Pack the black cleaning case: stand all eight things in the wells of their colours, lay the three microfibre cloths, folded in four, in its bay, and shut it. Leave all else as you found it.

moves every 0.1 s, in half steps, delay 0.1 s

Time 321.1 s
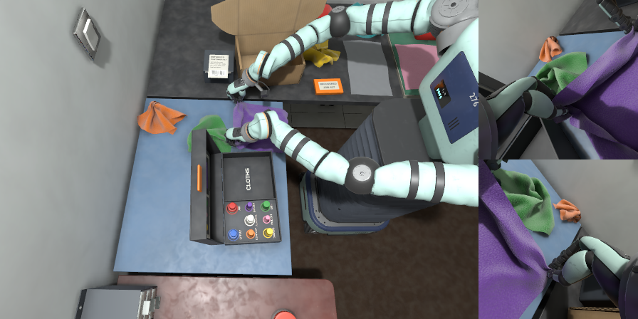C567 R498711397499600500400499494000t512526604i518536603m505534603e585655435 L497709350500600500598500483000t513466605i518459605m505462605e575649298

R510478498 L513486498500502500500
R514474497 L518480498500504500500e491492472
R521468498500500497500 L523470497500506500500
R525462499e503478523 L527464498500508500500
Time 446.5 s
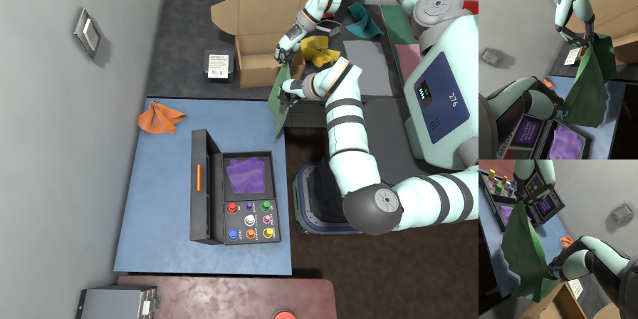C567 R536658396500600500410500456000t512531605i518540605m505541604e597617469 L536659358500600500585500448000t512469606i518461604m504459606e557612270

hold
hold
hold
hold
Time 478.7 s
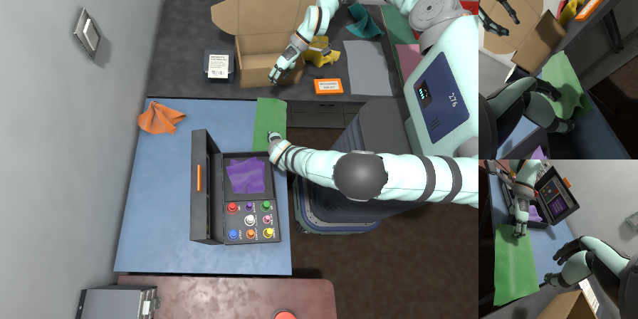C567 R536679395493600495419491443028t513519605i518560605m503559605e602631470 L533715348499600504514505401050t513492604i517430605m503429605e556614286

L501506499
L501506499
hold
L503506497500500500500
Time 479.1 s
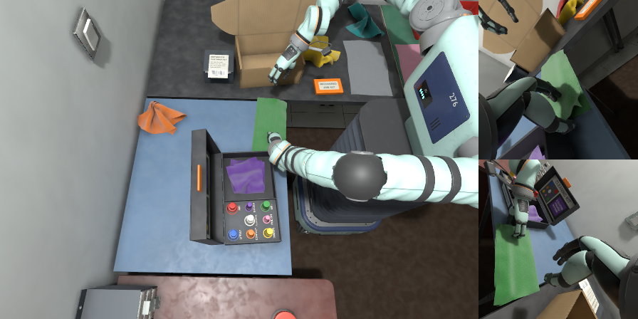C567 R536679395493600495419491443028t513519605i518560605m503559605e602631470 L533716348499600504514504401050t513492604i517430605m503429605e556615286

hold
Lt500499501
hold
Lt500496500i500503500m500503500
L503506500t500495500i500505500m500505500
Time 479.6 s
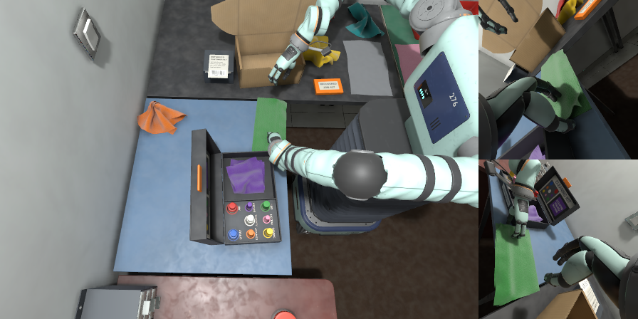C567 R536679395493600495419491443028t513519605i518560605m503559605e602632470 L533716348499600504514504401050t513492605i517430605m503429605e556615286

L502506504i500505500
L502506504i500505500m500505500
L502506504i500505500m500505500
L500506506i500505500m500505500
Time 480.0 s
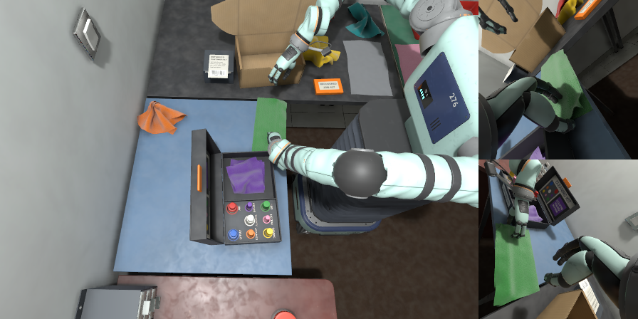C567 R536679395493600495419491443028t513519605i518560605m503559605e602632470 L533716348499600503514504401045t513492605i517435605m503435605e556615287

L500506506i500505500m500505500
L502506504i500505500m500505500
L502506504i500505500m500505500
L503506506t500499500i500505500m500505500
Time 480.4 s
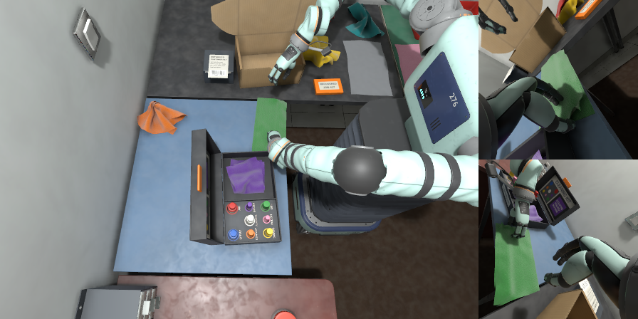C567 R536679395493600495419491443028t513519605i518560605m503559605e602632470 L532716350499600503514504401039t513492605i517441605m503441605e556615289

L503506506i500505500m500505500
L502506504i500505500m500505500
L502506504t500498500i500505500m500505500
L502506504t500498500i500505500m500505500
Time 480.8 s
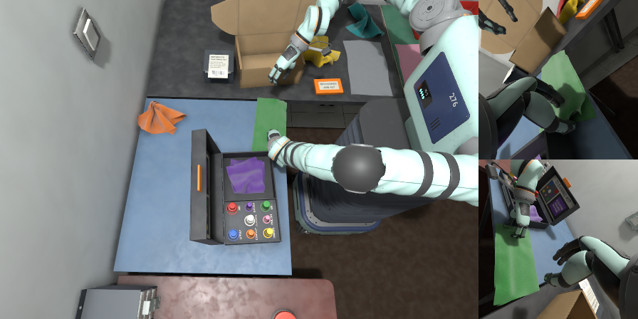C567 R536679395493600495419491443028t513519605i518560605m503559605e602632470 L532716351499600504514504401035t512494604i517447605m503446605e556615290

L502506504i500505500m500505500
L502506504i500505500m500505500
L502506504i500505500m500505500
L503506503i500505500m500505500
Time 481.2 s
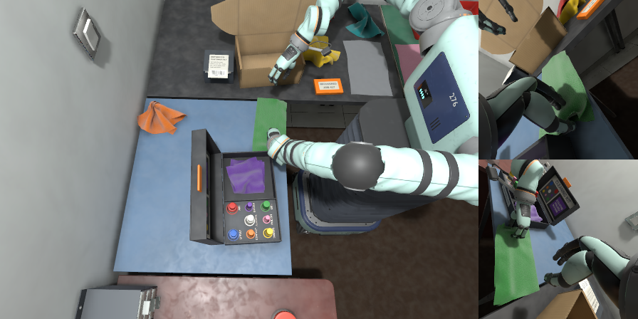C567 R536679395493600495419491443028t513519605i518560605m503559605e602632470 L532716353499600504514504401029t512494604i517453605m503452605e556615291

L503506503i500505500m500505500
Li501505499m500505500
Li501505499m500505500
Li500504499m500505500
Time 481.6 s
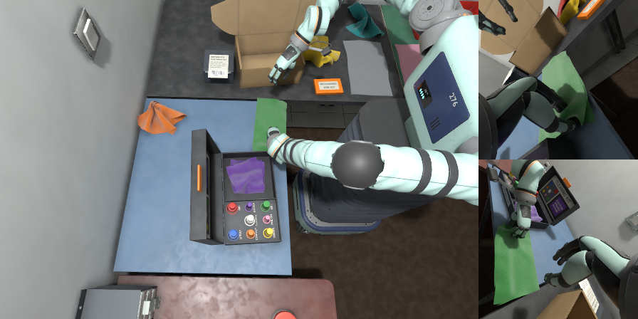C567 R536679395493600495419491443028t513519605i518560605m503559605e602632470 L532716353499600504514504401023t512494604i518459605m503458605e556615292

Lt501489499m500501499
Lt501479498i499508497m500503498
Lt502469494i498513493m501506496
L501506499t502471493i498514492m501508496
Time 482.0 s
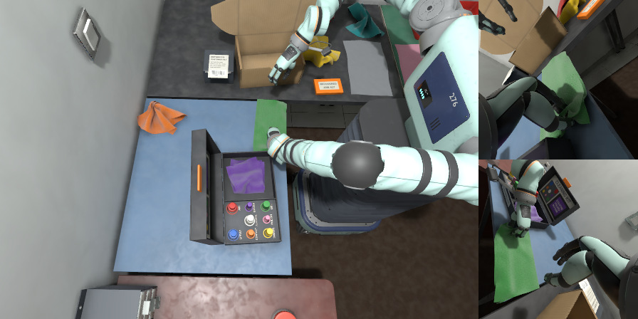C567 R536679395493600495419491443028t513519605i518560605m503559605e602632470 L532716353499600504514504401009t513484604i518464603m503462604e556615292

Lt502478494m501508498
Li498511494
hold
Lt502478493m501504497
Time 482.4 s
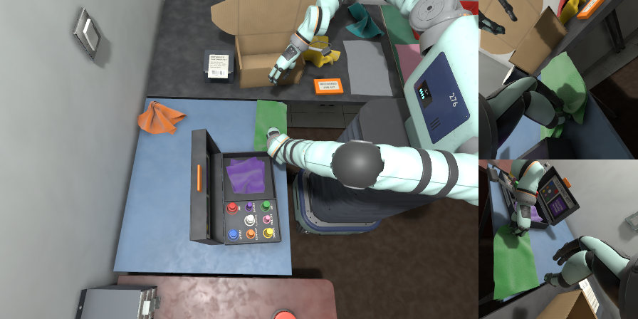C567 R536679395493600495419491443028t513519605i518560605m503559605e602631470 L532716353499600504514504401000t513477604i517465603m503466603e556615292

Lt502477492
hold
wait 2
L503502500t502477492
L503500500
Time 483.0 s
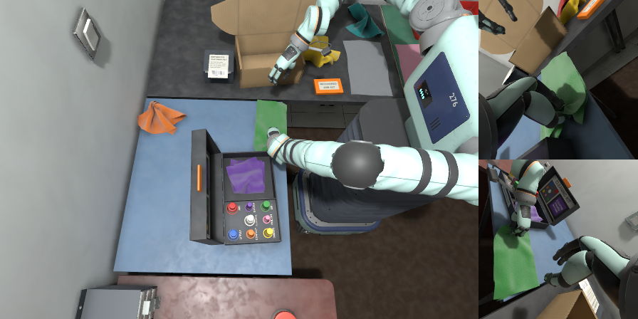C567 R536679395493600495419491443028t513519605i518560605m503559605e602632470 L532716353499600504514504401000t513477604i517465603m504465603e556615292

L501496499
L503492497
L503488497
L500484500
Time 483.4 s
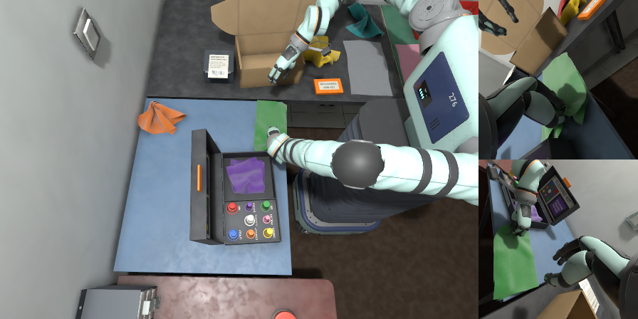C567 R536679395493600495419491443028t513519605i518560605m503559605e602631470 L532715353499600504514504401000t513477604i517465603m504465603e556614291

L500480500
L501476501t502477492
L499472504
L497468503
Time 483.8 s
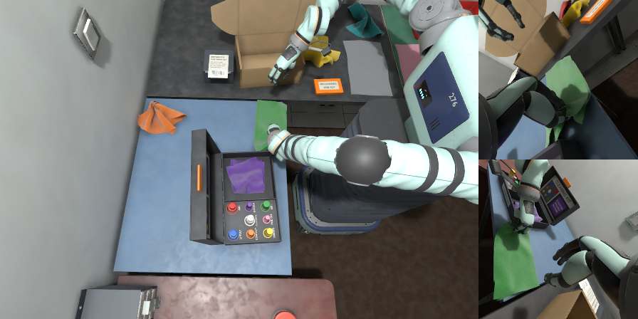C567 R536679395493600495419491443028t513519605i518560605m503559605e602631470 L532711354499600504514504401000t513477604i517465603m504465604e557610292

L497464503
L497464503
L496464504
L496464504
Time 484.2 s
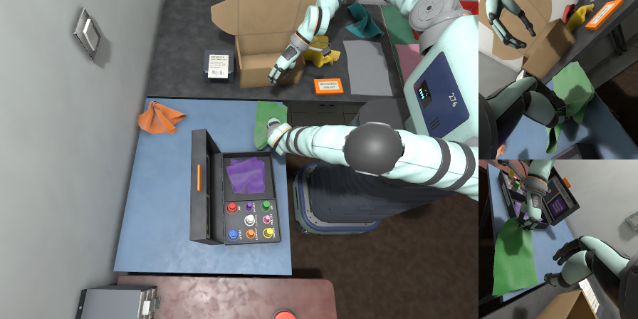C567 R536679395493600495419491443028t513519605i518560605m503559605e602631470 L530703355499600504514504401000t513477604i517464603m504465604e558602294

L499466504
L499468504
L499474501
L500482500
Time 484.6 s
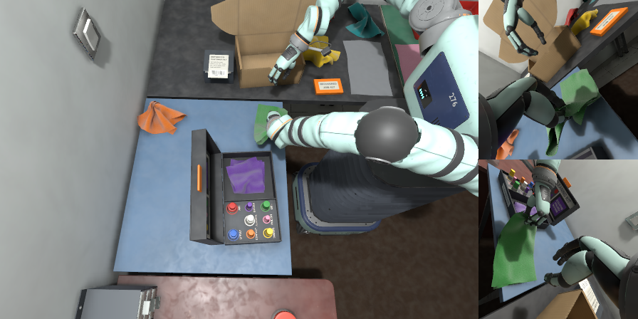C567 R536679395493600495419491443028t513519605i518560605m503559605e602631470 L529695356499600504514504401000t513477604i517464603m504465604e561595297

L500490500
hold
L501500499
hold
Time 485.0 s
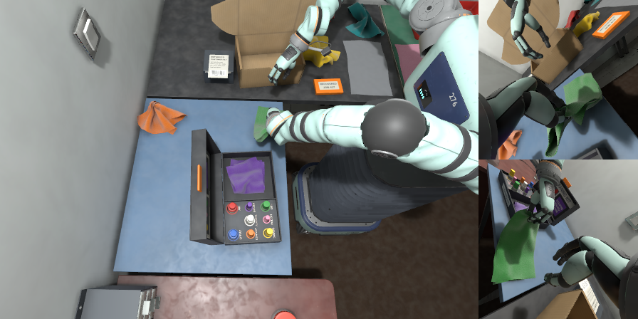C567 R536679395493600495419491443028t513519605i518560605m503559605e602632470 L529691357499600504514504401000t513477604i517464603m504465604e562593298

hold
Le498502496
Le493510482
Le489514465
Le488516466
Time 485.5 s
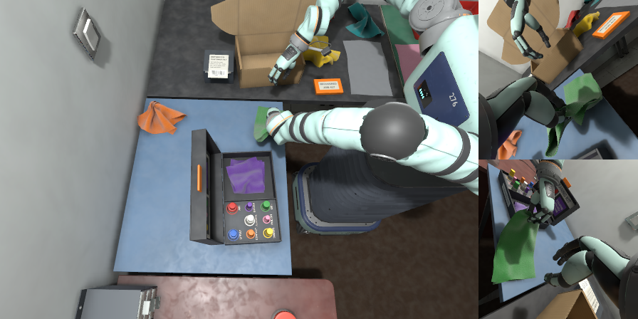C567 R536679396493600495419491443028t513519605i518560605m503559605e602631470 L529691357499600504514504401000t513477604i517464603m504465604e561594296

Re497498500 Le492518470
Le494516475
Le495514476
Le495516476
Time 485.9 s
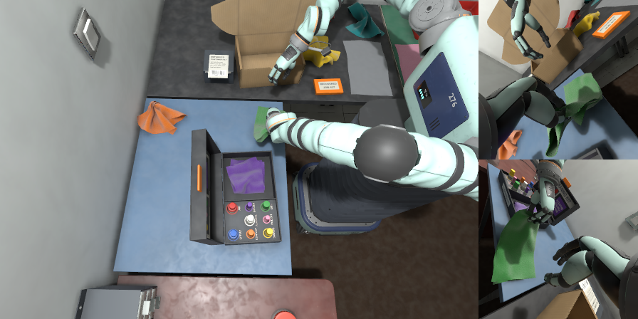C567 R536679395493600495419491443028t513519605i518560605m503559605e602631470 L529691357499600504514504401000t513476604i517464603m504465604e559598289

Le494520478
Le495518479
Le497516480
L500496500e498510487
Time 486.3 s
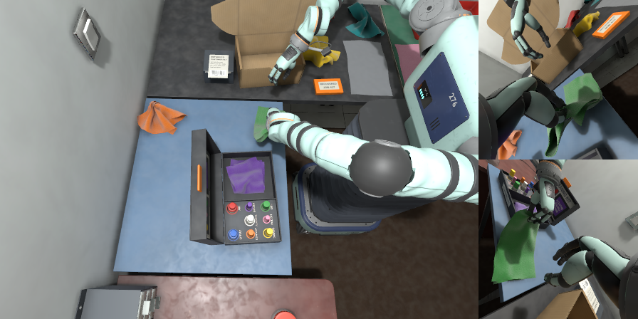C567 R536679395493600495419491443028t513519605i518560605m503559605e602631470 L529691357499600504514504401000t513477604i517464603m504465604e558602284

L500492503500498500500e500502494
L497484506500496500500
L493474510500492500500
L489466514501490501500
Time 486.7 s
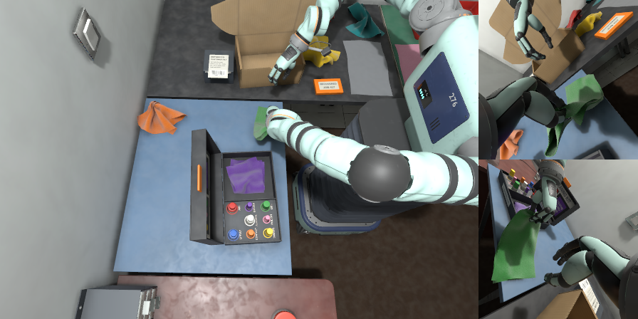C567 R536679395493600495419491443028t513519605i518560605m503559605e602631470 L528689358500600504516504401000t513477604i517464603m504465604e558602283

L488462516501490501500
L488460516500490500500
L486460517500488500500
L485460516500488500500
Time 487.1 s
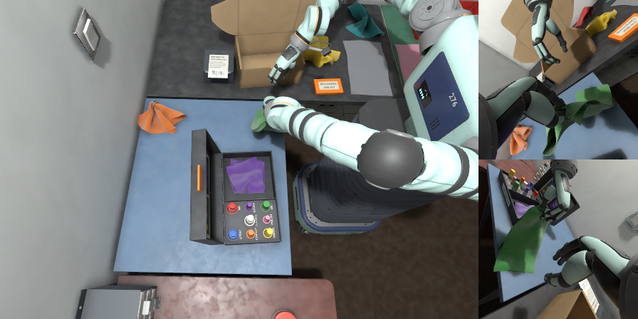C567 R536679395493600495419491443028t513519605i518560605m503559605e602631470 L525682361499600504523504403000t513477604i517464603m504465604e560595287

L485458516500490500500
L485462516500490500500
L483466515501488501500
L482470510501486501500
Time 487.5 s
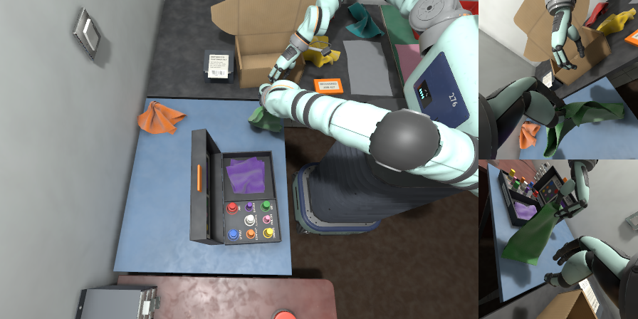C567 R536679395493600495419491443028t513519605i518560605m503559605e602631470 L521673365499600504531504405000t513477604i517464603m504465604e562589292

L479476508500486500500
L475480506499486501500
L473480505500486503500
L477484503501488501500
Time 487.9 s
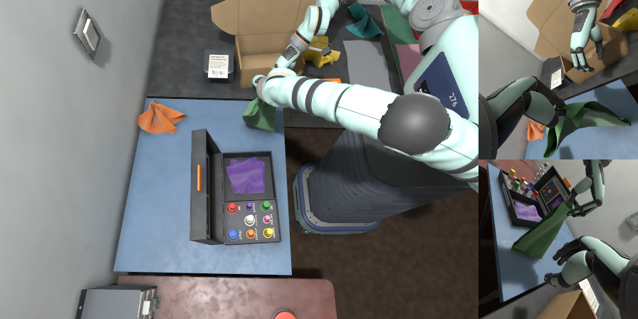C567 R536679395493600495419491443028t513519605i518560605m503559605e602631470 L516666368498600504541504409000t513476604i517464603m504465604e564585296

L480488500500488500500
L487496496500492500500
L494504489501496501500
L498512484
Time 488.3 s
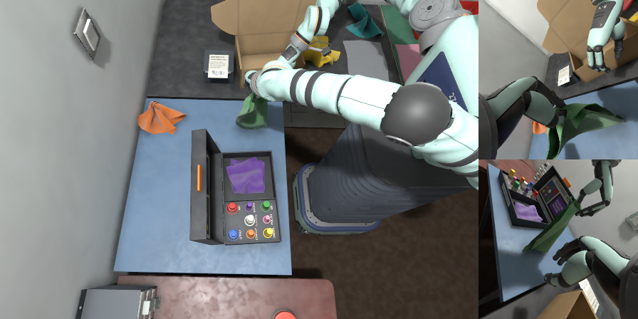C567 R536679395493600495419491443028t513519605i518560605m503559605e602631470 L511663369498600504549504413000t513476604i517464603m504465604e565585299

L501516482500498500500
L502516480500500500500
L504516479
L505516474500504500500
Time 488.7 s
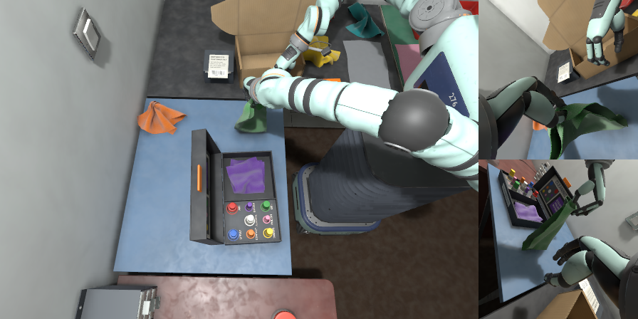C567 R536679395493600495419491443028t513519605i518560605m503559605e602631470 L510666365498600504550505413000t513476604i517464603m504465604e564586297

L504516470501506501500
L504516467501506501500
L505516466501506501500
L508518466503506500500
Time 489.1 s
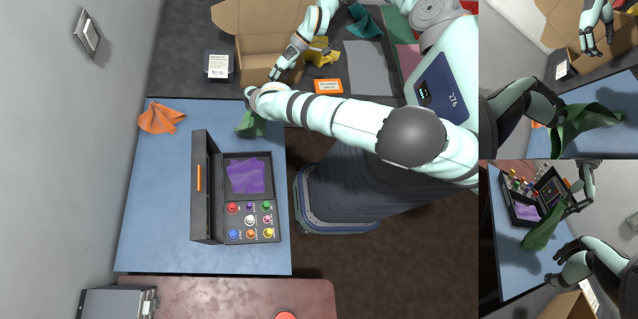C567 R536679395493600495419491443028t513519605i518560605m503559605e602631470 L510669359497600505547506412000t513476604i517464603m504465604e562588290

L506518467503506500500
L505520469501508501500
L504524470501508501500
L504528470503508500500
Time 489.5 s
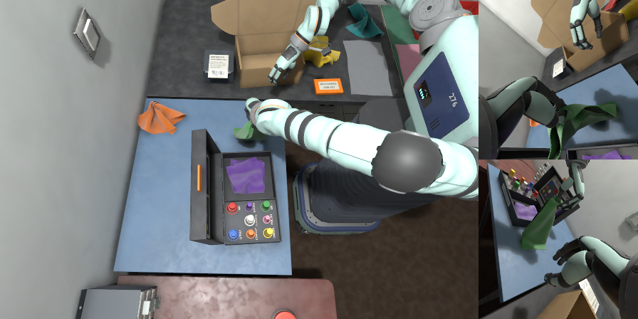C567 R536679395493600495419491443028t513519605i518560605m503559605e602631470 L511673353497600507543507410000t513476604i517464603m504465604e561591282

L504530470504508501500
L504532470504508501500
L505530472504508501500
L505530472504506501500
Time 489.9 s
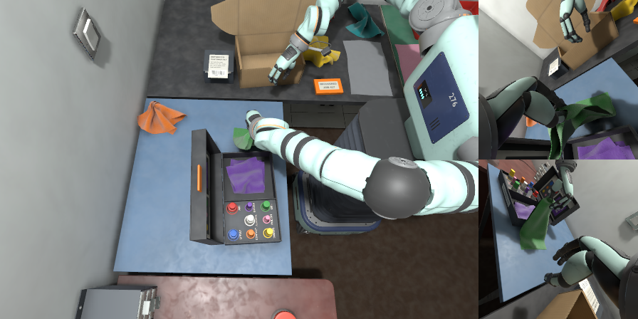C567 R536679395493600495419491443028t513519605i518560605m503559605e602631470 L512679347496600509537510408000t513476604i517464603m504465604e559598274

L504530473504506501500
L502528472504506501500
L502528472504506501500
L502528472504506501500
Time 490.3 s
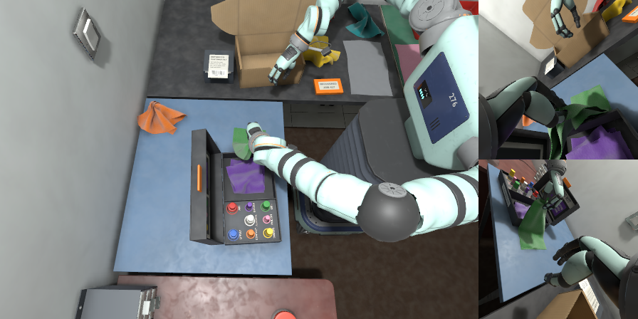C567 R536679395493600495419491443028t513519605i518560605m503559605e602631470 L512685341496599512532513406000t513476604i517464603m504465604e559606266

L502526472
L504524473501504501500
L502524474503504500500
L501522473503502500500
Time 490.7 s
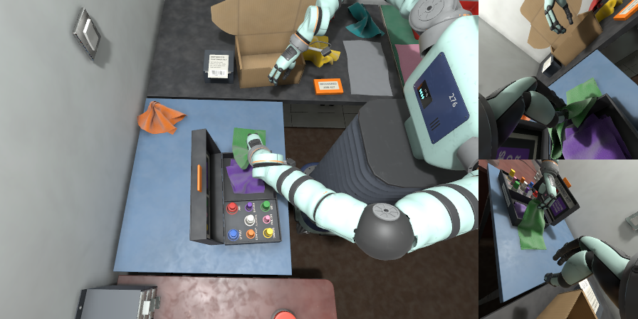C567 R536679395493600495419491443028t513519605i518560605m503559605e602631470 L512692334495599515528515405000t513476604i517464603m504465604e560613260

L502520472501502501500
L502516469501502501500e508522477
L502510469e511520474
L502506469e508510480
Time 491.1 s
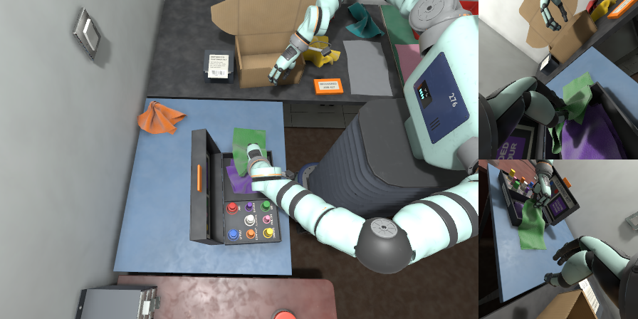C567 R536679395493600495419491443028t513519605i518560605m503559605e602631470 L512696328495599516526517405000t513476604i517464603m504465604e562619255

L502506469e509508479
L502506472e508506483
L502504474
L501504482
